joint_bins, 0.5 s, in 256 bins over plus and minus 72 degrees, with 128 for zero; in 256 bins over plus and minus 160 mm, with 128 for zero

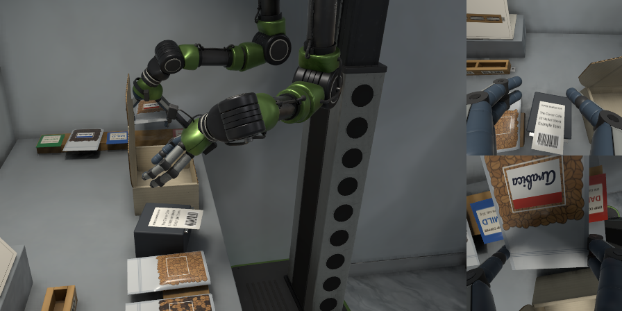R joints -15 -14 110 -26 -63 -156, 424 -204 915, -3 -21 -98, -99 15 0, 88, tips 0 -55 145, 12 50 146, -12 51 146. L joints 44 -16 117 62 -106 32, 436 316 1019, 75 -13 -64, -17 -98 0, 65, tips 0 41 145, 12 -41 147, -12 -41 147. Torso joints 765. Base. Camera 465 1151 1463, -20 -87 -45, -98 21 3

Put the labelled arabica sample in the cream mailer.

109 117 143 123 118 138 148 128 128 128 128 128 128 128 128 128 128 128 128 128 128 128 132 128 128 128 128 128 128 128 128 128 128 128 128 128
